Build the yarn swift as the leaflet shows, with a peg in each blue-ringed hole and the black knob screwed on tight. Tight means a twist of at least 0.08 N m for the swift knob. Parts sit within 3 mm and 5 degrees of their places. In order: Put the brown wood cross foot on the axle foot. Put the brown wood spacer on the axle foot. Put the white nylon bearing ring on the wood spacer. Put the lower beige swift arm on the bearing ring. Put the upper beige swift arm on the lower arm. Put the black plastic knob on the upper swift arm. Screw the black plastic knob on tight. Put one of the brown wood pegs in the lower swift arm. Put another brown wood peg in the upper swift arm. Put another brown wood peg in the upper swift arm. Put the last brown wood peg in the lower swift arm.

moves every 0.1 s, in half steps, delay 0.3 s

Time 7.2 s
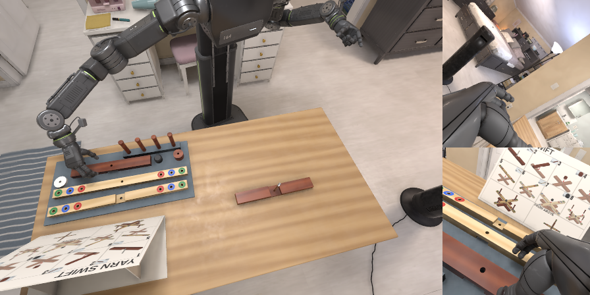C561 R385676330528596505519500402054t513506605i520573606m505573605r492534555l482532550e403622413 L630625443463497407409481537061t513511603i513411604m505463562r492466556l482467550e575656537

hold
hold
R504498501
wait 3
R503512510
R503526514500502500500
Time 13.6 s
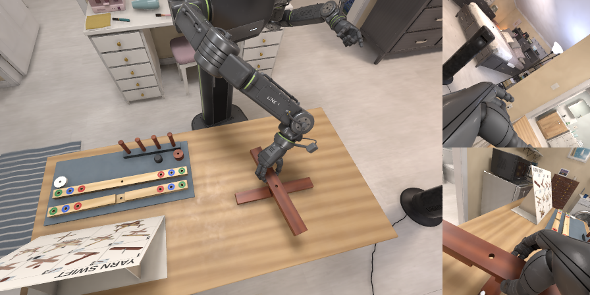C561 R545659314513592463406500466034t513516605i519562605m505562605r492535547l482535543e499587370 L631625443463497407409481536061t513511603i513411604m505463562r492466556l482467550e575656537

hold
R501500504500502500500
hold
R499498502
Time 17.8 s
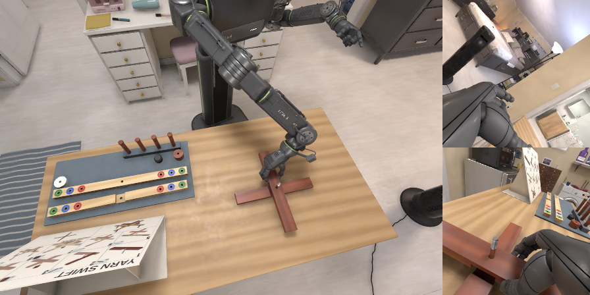C561 R551681319508592462402500479034t512516605i519562605m505562605r492535547l482535543e515606378 L631625443463497407409481536061t513511603i513411604m505463562r492466556l482467550e575656537

Rt500499500i500502500m500502500
Rt500499500i500502500m500502500
Rt500494500i500505500m500506500r500500501l500500501
Rt501492500i500507500m500507500r500498502l500499503
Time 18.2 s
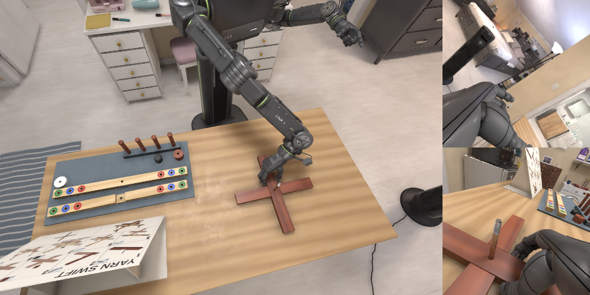C561 R551687319508592462402500479038t512513605i519564605m505564605r492535547l482535543e516614381 L631625443463497407409481536061t513511603i513411604m505463562r492466556l482467550e574656537

Rt501495500i500505500m500505500r500499505l500499502
Rt500499500r500499503l501499504
Rt500501500r500500502
R497494501r499501503l500499503
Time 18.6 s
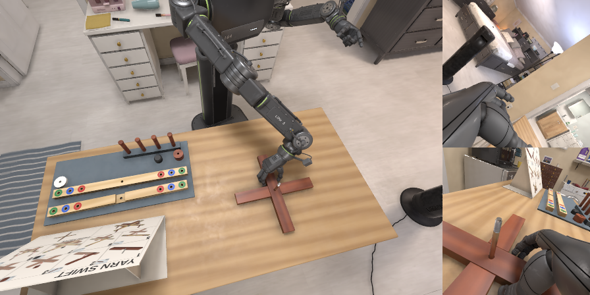C561 R551688319508592461402500479050t513507605i520570605m505570605r492534549l482534545e516615381 L631625443463497407409481536061t513511603i513411604m505463562r492466556l482467550e574656537

R497476501l500499502
R496454501500498500500r500501503e490450479
R491438497500490500500r500500502l500500501
R486430493502478501500
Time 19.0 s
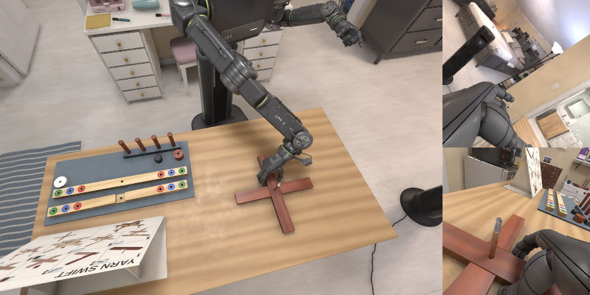C561 R551687319508592461402500479051t513507605i520571605m505571605r492534553l482533549e516615381 L631625443463497407409481537061t513511603i513411604m505463562r492466556l482467550e574656537

R475432487502464501500
R467438479503452499500t500499500i500502500m500501500
R460448477503444499500e400426453
R456456473503438499500m500501500e390444456
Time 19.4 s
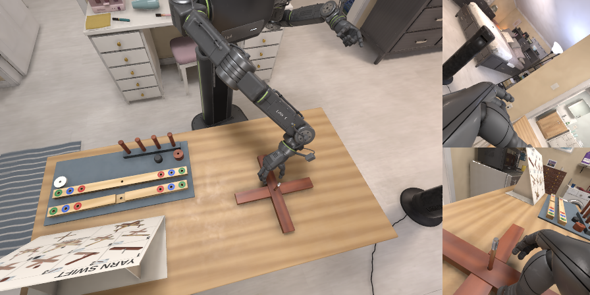C561 R550678318511592462404500472051t513507605i520571605m505571605r492534555l482533550e513605377 L631625443463497407409481537061t513511603i513411604m505463562r492466556l482467550e574656537

R455462473500436500500e382462461
R455466473500434500500e374480467
R455470473500434500500e371492474
R455474473501434498500e371506481
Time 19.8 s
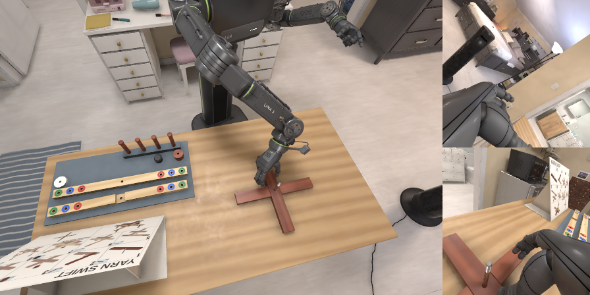C561 R544670314521592468417500445053t513507605i520573605m505572605r492534555l482533550e499592369 L631625443463497407409481537061t513511603i513411604m505463562r492466556l482467550e575656537

R452476474501434498500e370514489
R450476473501436498500e375514497
R446478474498436499500e388508504
R446482474498434499500e397510509
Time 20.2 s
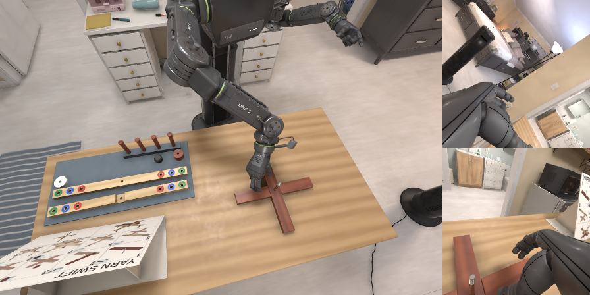C561 R538666310531592478441500419053t513506605i520573605m505572605r492534555l482533550e479590365 L631625443463497407409481537061t513511603i513411604m505463562r492466556l482467550e575656537

R445484476498434499500e403512514
R444486479501434498500e415506516
R438488484501436498500e423502519
R434490489501436498500e426504522
